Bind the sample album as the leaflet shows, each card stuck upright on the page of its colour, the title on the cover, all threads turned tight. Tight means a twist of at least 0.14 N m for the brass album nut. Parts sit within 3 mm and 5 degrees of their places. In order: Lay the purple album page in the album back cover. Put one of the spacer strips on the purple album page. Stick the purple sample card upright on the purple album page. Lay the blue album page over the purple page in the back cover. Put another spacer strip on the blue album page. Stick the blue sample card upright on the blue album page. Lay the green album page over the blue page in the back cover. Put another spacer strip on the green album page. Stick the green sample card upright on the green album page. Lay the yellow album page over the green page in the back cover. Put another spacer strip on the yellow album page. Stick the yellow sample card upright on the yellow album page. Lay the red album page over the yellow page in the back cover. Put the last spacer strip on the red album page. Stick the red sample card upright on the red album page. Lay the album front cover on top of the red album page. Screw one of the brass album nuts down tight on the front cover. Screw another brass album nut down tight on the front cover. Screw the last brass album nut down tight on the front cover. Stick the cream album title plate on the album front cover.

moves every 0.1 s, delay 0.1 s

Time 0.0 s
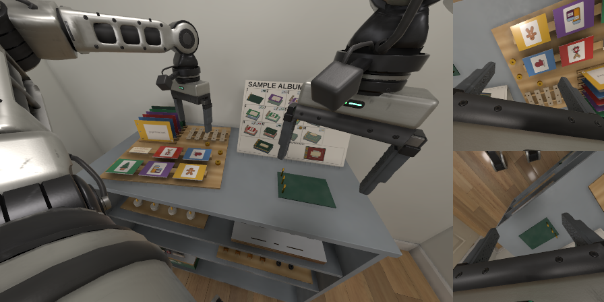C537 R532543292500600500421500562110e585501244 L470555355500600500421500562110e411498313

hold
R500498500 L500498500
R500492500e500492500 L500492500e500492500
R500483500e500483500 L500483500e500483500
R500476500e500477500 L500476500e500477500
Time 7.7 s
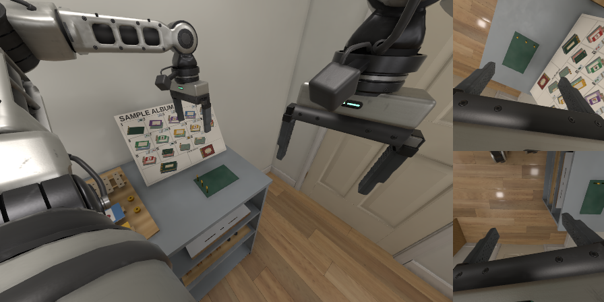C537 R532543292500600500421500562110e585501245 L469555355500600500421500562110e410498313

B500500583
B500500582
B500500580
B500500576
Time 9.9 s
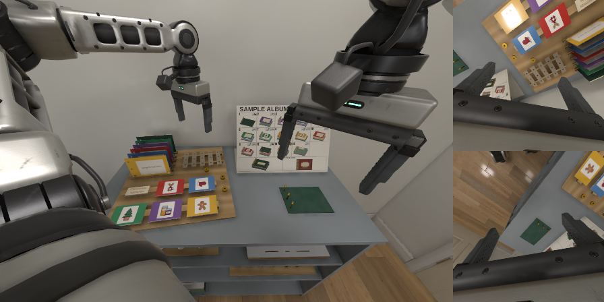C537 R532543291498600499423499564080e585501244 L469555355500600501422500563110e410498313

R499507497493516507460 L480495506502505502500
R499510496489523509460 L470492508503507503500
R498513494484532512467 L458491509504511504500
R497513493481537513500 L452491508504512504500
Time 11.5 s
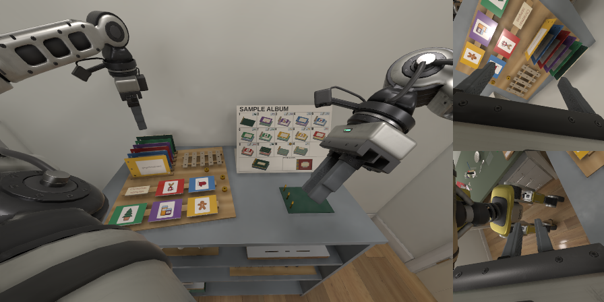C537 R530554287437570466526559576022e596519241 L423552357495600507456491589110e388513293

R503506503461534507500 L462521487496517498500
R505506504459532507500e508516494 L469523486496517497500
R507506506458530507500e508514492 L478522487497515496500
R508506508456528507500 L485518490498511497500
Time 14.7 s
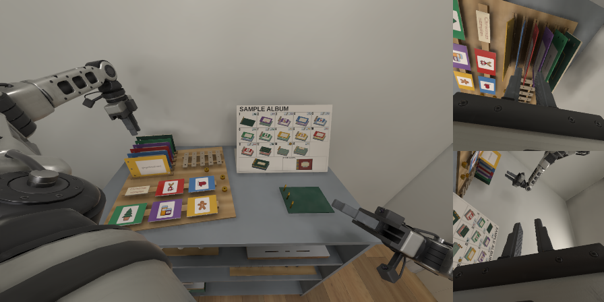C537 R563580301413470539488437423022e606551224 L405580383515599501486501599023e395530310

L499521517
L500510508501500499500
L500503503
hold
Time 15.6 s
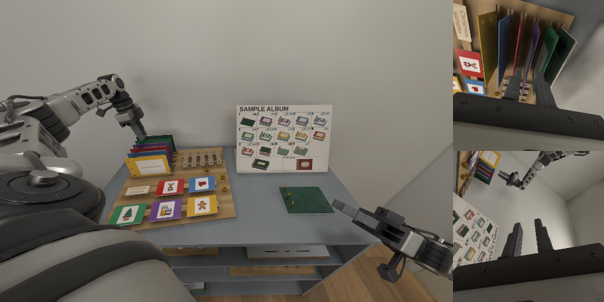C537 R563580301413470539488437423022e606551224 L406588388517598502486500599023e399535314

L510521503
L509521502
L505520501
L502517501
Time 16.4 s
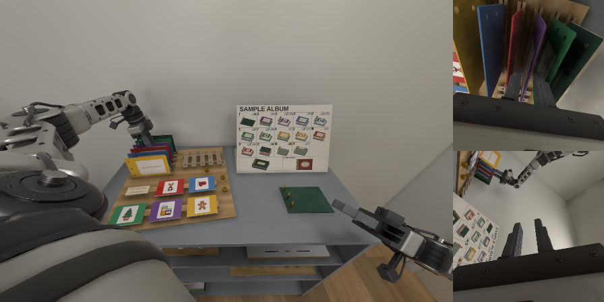C537 R563580301413470539488437423022e606551224 L410601389517598502486500599023e401538316

hold
L500500500500500500477
hold
hold
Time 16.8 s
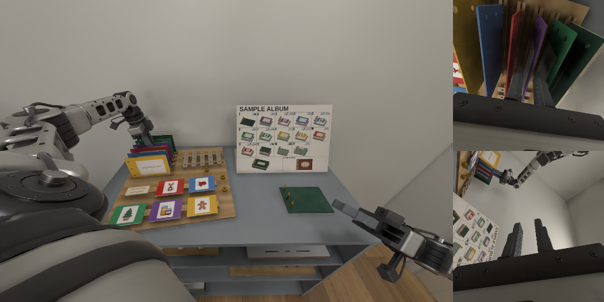C537 R563580301413470539488437423022e606551224 L410601389517599502486500599002e401538316

hold
hold
hold
L500495501
L501490501
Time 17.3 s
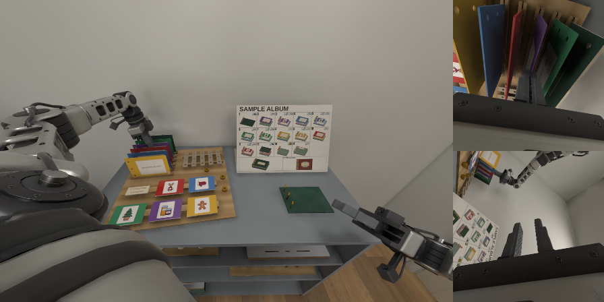C537 R563580301413470539488437423022e606551224 L410599389517599502486501599001e401538316

L505483501
L512479503
L527480504
L543483506
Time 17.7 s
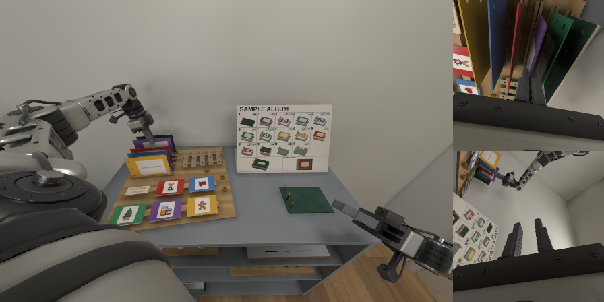C537 R563580301413470539488437423022e606551224 L416592390517599502486500599001e402537316

R500500500 L553486507
L556487508
L556487505
L555486501499500499500e522505515
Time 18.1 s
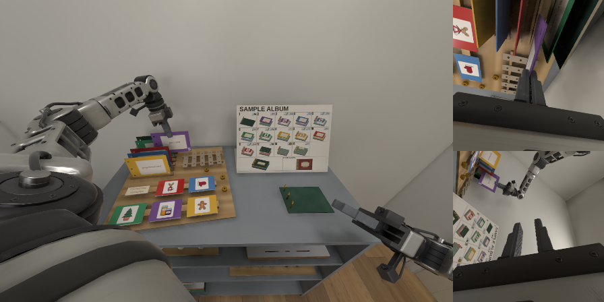C537 R562580301413470539488437423022e606551224 L439586392517599502486500599001e409541322

L553486493497501498500e519502512
L550485484495501497500e516500511
L548485474493502496500
L546484466492502495500
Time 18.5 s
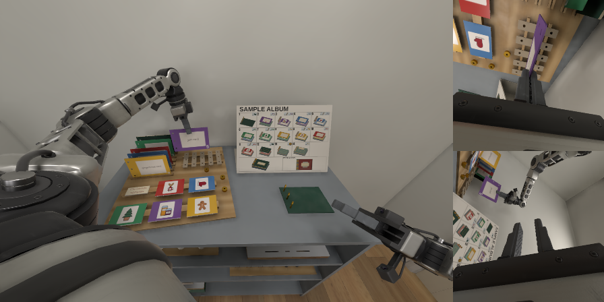C537 R562580301413470539488437423022e606552224 L461580386520598496488507599001e416542326

L545484461491502495500
L544484458490502495500
L545485458489503494500
L545486458489503494500
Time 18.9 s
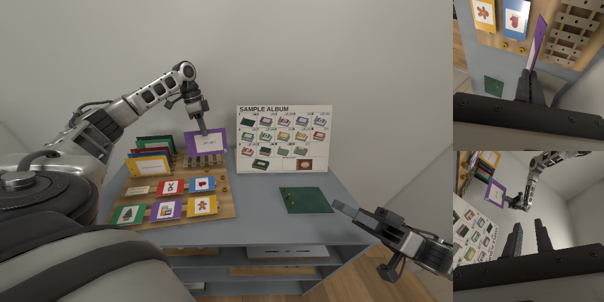C537 R562580301413470539488437423022e606552224 L480573369527595482492521597001e419544328

L545487457489502494500
L545489457490502495500e513504505
L545491457490502495500
L546491457490503494500
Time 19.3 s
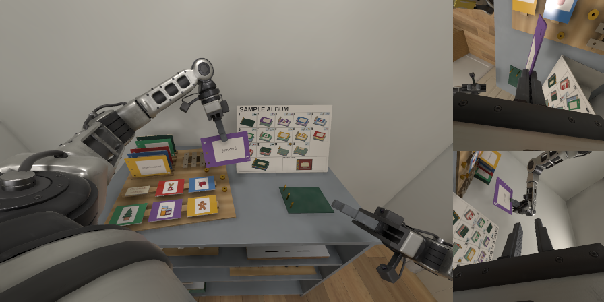C537 R562580301413470539488437423022e606552224 L501568348534588466498537593001e425546330

L546491457489503494500
L546491458490502494500
L545492458490502494500
L545492457490502494500
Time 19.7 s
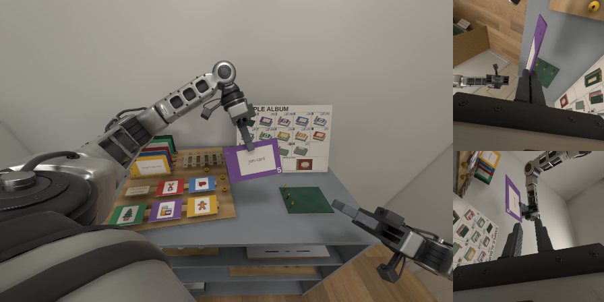C537 R562580301413470539488437423022e606552224 L518565332539580453504549587001e436551333

R504500501 L545492458490502495500
R507499501500501500500 L542495461490502495500
R503499501 L529509473491502495500e516512498
R496497503 L514522486493502495500e502515495
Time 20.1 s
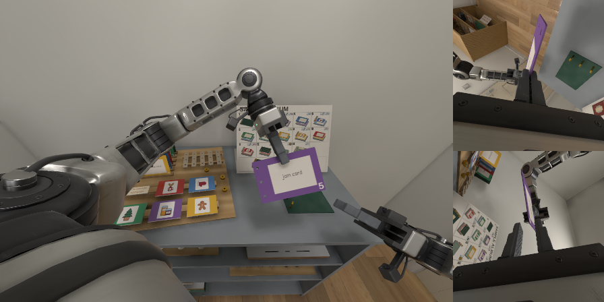C537 R564580301413470540487437424022e605552224 L535564317542569442511560579001e447556333

R488495506 L503518496496501497500
R483494508 L500507499498500499500
R481494508
R481494508
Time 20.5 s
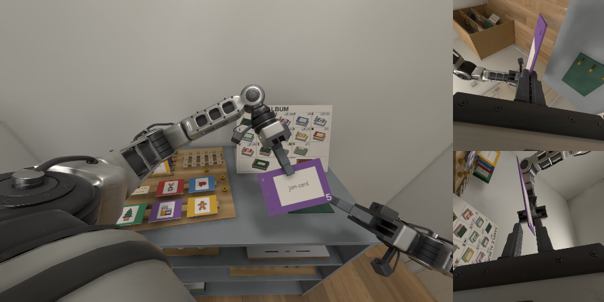C537 R557578305413470540487437423022e605551225 L536569315543566439513563577001e447559332

R486495506
R491497504500500500478
hold
hold
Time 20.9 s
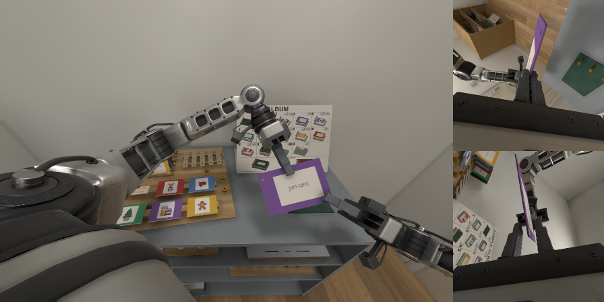C537 R554577306413470539487437423001e605550227 L536569315543566439513563577001e447559332

hold
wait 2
L500500500500500500529
hold
R500500500
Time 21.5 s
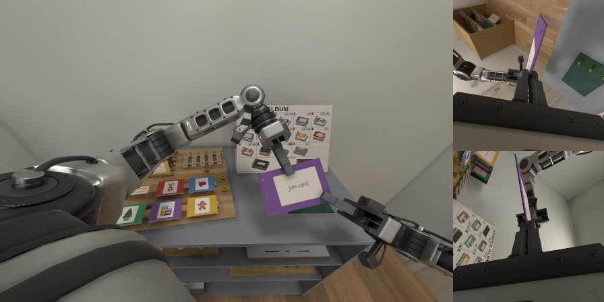C537 R554577306413470539487437423001e605550227 L536569315543566439513563577030e447559332

hold
L498498502
L494496505
R502501502499500500500 L489493509501500500500
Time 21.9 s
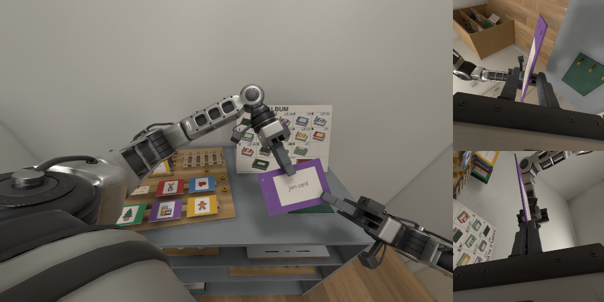C537 R554577306413470539487437423001e605550226 L535568316543566439513563577030e446558332

R507504504496501500500 L485490512502500501500
R514511509490503501500 L492495512507500505500
R523518515484506501500 L506506508513501510500
R529523519480507501500e498499505 L520518503518501513500
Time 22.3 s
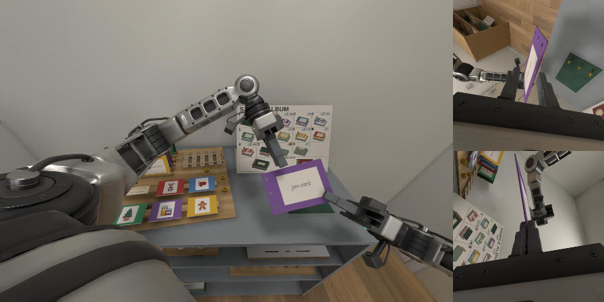C537 R559581310415475547484427433001e605551227 L532567321538575446509556583030e448554333

R533525520478508501500e497497509 L527525500522501515500
R534525521478508501500e496503506 L529531499523501515540
R534526521477508501500e495508505 L529535498521501514540
R533527520477508501500 L528540498519500513540
